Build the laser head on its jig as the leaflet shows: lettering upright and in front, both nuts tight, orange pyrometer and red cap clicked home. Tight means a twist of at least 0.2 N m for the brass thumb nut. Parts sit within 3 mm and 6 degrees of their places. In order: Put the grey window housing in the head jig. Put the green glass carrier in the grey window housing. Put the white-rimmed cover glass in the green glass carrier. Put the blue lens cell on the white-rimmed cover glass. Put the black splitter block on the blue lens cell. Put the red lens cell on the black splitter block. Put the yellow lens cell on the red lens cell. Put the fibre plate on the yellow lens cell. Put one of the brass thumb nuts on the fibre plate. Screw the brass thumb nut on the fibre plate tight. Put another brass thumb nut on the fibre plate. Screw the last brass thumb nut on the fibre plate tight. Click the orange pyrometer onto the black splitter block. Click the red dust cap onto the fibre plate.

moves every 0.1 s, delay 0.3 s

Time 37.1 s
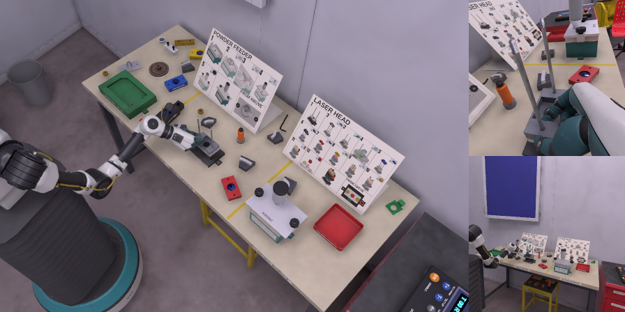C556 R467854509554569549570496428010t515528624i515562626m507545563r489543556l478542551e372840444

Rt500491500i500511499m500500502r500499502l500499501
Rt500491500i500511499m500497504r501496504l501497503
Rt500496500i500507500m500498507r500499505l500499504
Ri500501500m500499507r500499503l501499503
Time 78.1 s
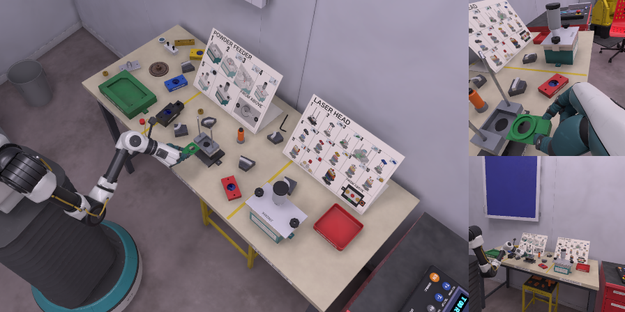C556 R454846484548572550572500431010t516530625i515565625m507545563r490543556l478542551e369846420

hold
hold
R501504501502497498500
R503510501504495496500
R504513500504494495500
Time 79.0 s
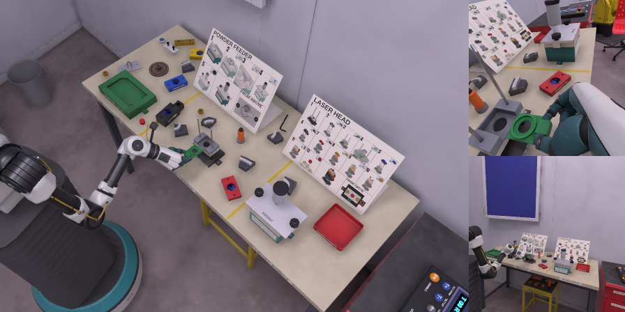C556 R456851484549567555575499434010t516530625i515565625m507545564r490543557l479541552e368847413

R499499500501499499500
hold
hold
hold
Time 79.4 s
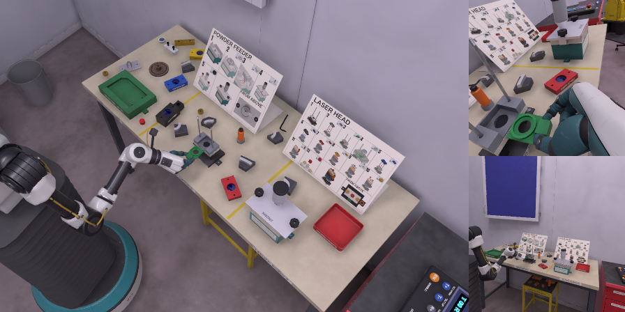C556 R457853484549564560578499437010t516530625i515565625m507545564r490543557l479541552e368847410

R500499501t499506498
R502499502
R503500503501499500500
R503500504
R503499503
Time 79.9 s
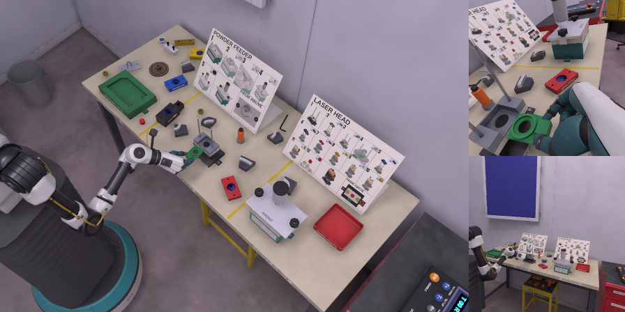C556 R456854485548564560578500438010t516530625i515565625m507545564r490543557l479541552e368847409

R502498501
R501498501500501499500
R500498503500503499500
R500498506500504500500t502506499i501494499
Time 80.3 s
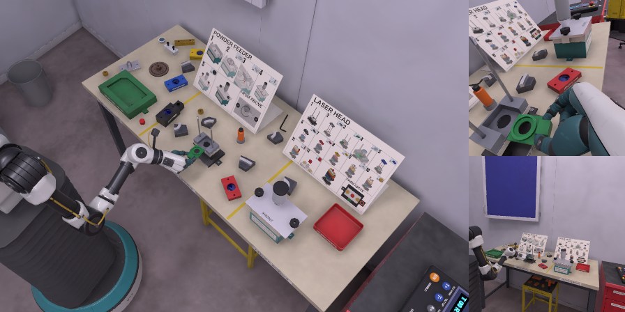C556 R458854486548563561579500438010t515530624i515565625m507545564r490543557l479541552e370846410

R501499506500505500500
R501499506500504500500
R501499507500503500500
R499498500500500500500t503507498i502491497
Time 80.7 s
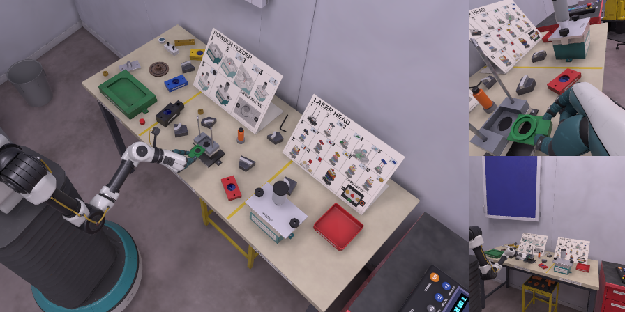C556 R459854487550563560577500436010t515530624i515565625m507545564r490543557l479541552e369846413

Ri502489497r500500499
R499499499m500500499l500501499
Rt501509498i500492498
hold
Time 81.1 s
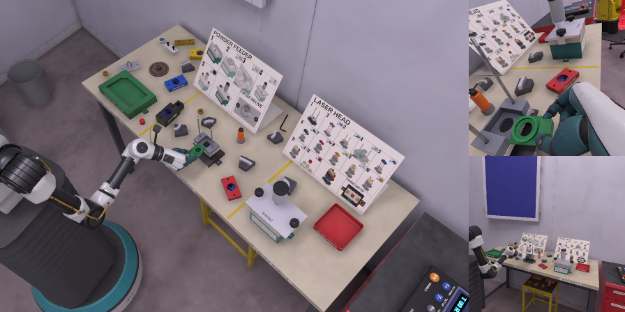C556 R459854488552563557574500433009t515531624i515566625m507545564r490543557l479541552e369846416

hold
R495498496502501500500t502506499i501494499
R491498492504502500500m500500501
R492498493l500499501
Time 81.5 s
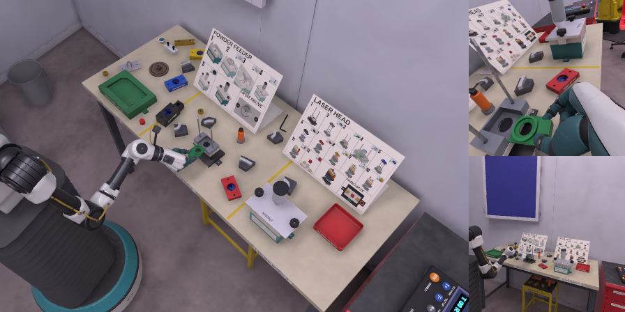C556 R459854487552563558574500433009t516530624i515565625m507545563r490543556l478542551e369846415

Rt500506498i501493498r500500501
hold
hold
hold
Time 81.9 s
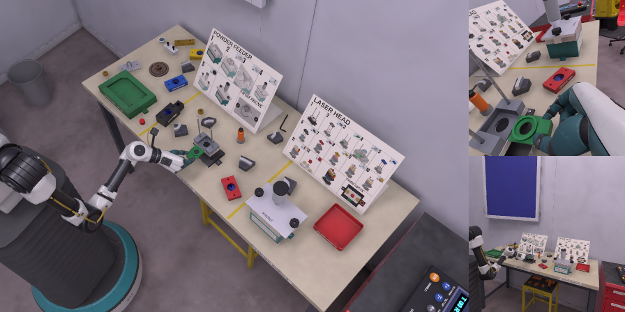C556 R457854485553561559573502432009t517530625i515565625m507544564r490543556l478542551e367847413

R500499500500500498500
R501499502499499496500
R501499503498498495500
R502499504
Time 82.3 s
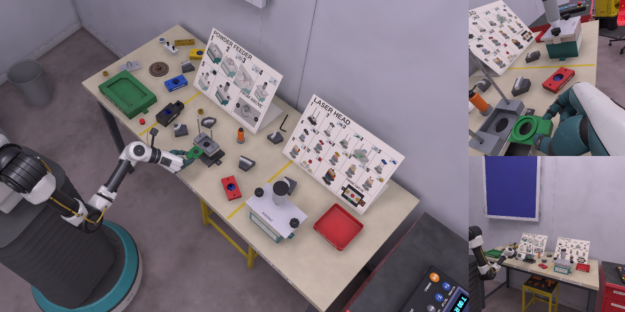C556 R457854485553561559573502432010t517530624i515565625m507544564r490543557l478541552e367847413

R502499503
R502499502
R501498501500501500500
R500498503500503500500
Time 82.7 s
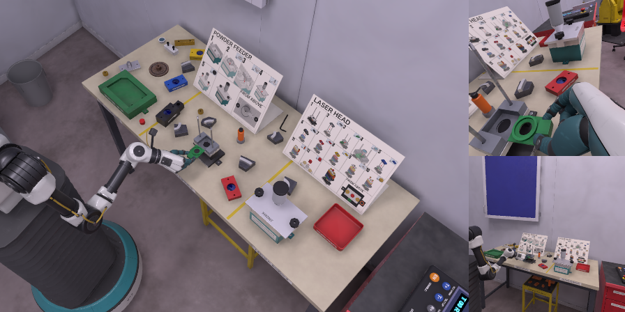C556 R458854486555560559574497433010t517530624i515565625m507544564r490543557l478541552e367847413

R500498505500504500500
R500499506500504500500
R501499506500504500500
R502499506500504500500
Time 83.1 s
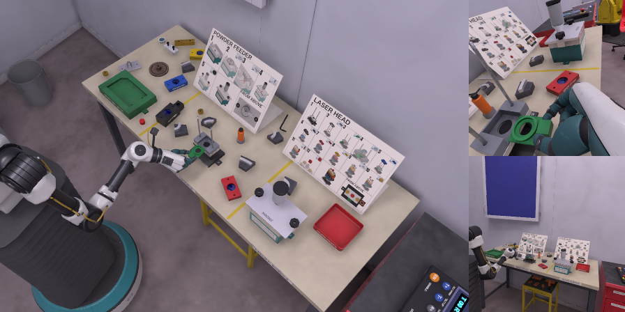C556 R459854487556559558573498431010t516530624i515565625m507544564r490543557l478541552e367847416

R502499506
R502499505500502500500
R502498505500502499500
R502498505
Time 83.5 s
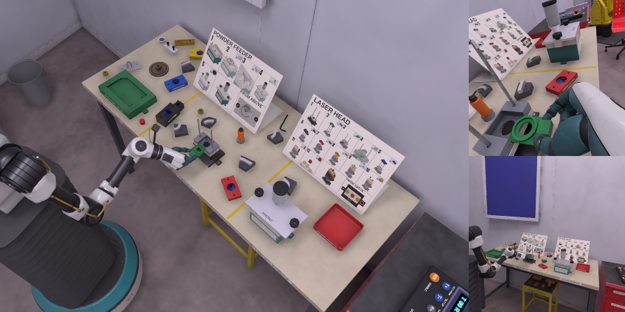C556 R460854489559560554569498428010t516530624i515565625m507544564r490543557l478541552e367847421

R502499505500501500500
R503498505
R503498504
R503499504
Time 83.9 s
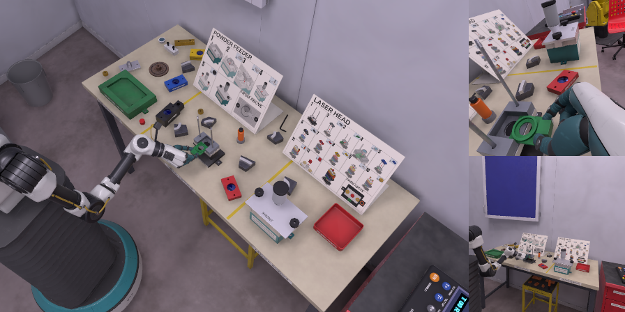C556 R461854491560559553568497426010t516530624i515565625m507544564r490543557l478541552e367846423

R503499504
R504498504
R504498504
R503498504
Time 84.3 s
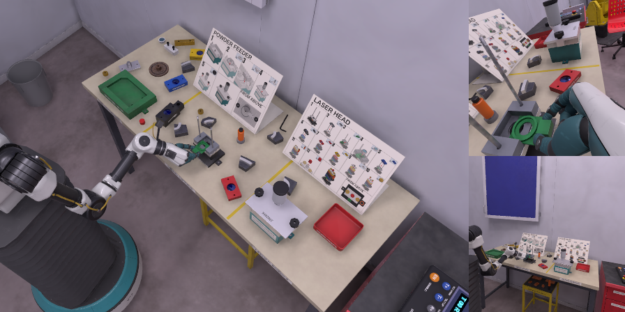C556 R463855493561559553567497426010t516530624i515565625m507544564r490543557l478541552e369845425

R503499504t499506499l501500500
R503498504
R503498504
R503499504
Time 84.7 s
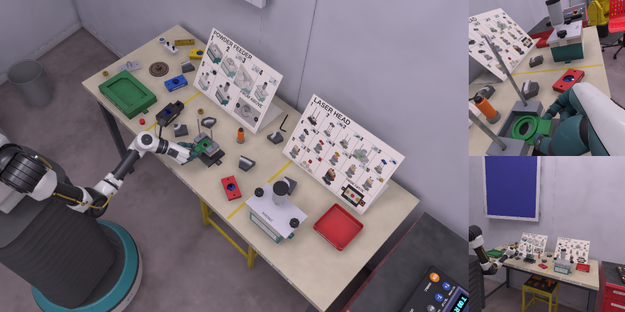C556 R465855495561560553567497426010t516530624i515565625m507544564r490543557l478541552e370845427

hold
hold
hold
Rt500505499i501495499
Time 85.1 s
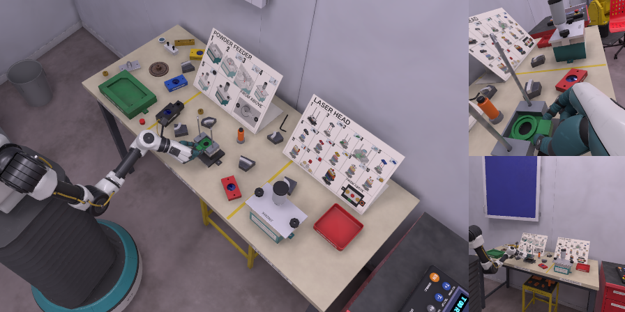C556 R466855497561559553567497426010t516530624i515565625m507544564r490543557l479541552e371844429

Rt500501500i500499500
Rt500499500i500501500
Rt500496500i500503500
Rt500493500i500505500
Rt499490500i500507500m500499505r500499504l500499502
Rt499489500i500504500m500500506l500498505
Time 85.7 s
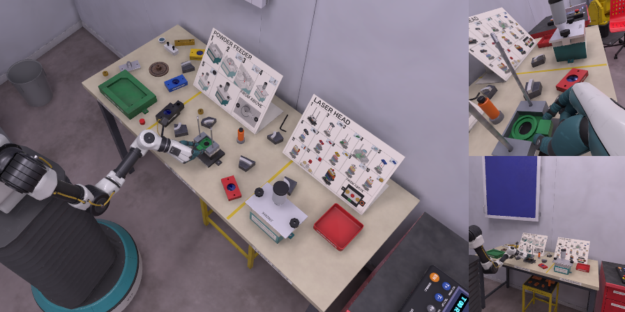C556 R466855496561559553567498426011t516529625i515566625m507545564r490543557l479541552e371844429

Rt499489500i500503500m499500506r500499504
Rt499489500m499500506r500501503
Rt499489501r500500502l500500503
R497497501r500500502l501500502
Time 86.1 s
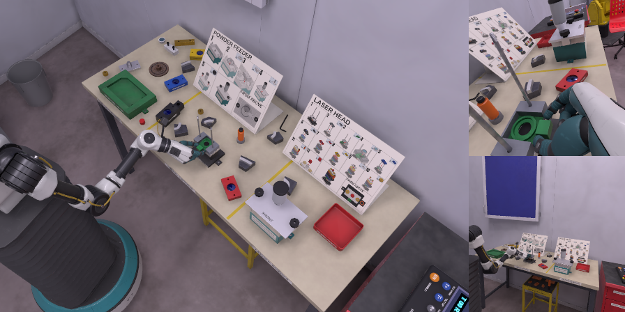C556 R467855496561560553567497426017t515526623i515572625m507544569r490542561l478540555e371844429

R492493496t500489502m500500502r500500502
R488486489500502500500r500500502l501500501
R490475483499506501500t501502500r500499501l500500501
R496464481499510502500t501507500r500499501
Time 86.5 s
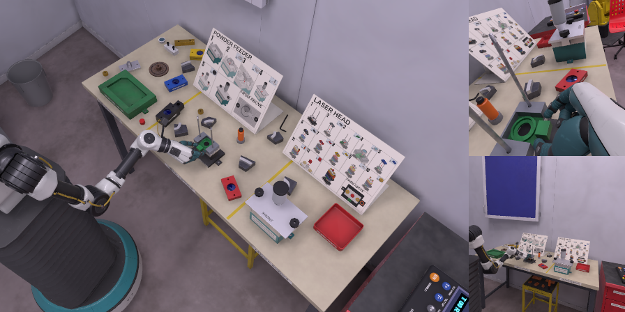C556 R466855496561560553567497426021t514522623i515573625m506543573r490542563l478539558e371844429

R502456481499513502500
R505456482498514502500r500499501
R507465484498514503500t500502500
R507477485499514503500
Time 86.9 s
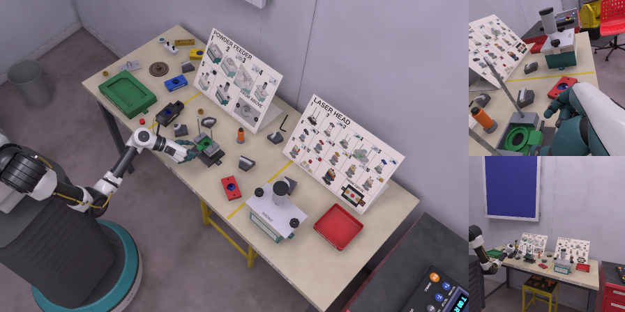C556 R463846490563561548562498421026t515517625i515573625m506543574r490541565l479539559e371844428

R506488486499512503500
R503494488499510502500
R501497493
R500498497
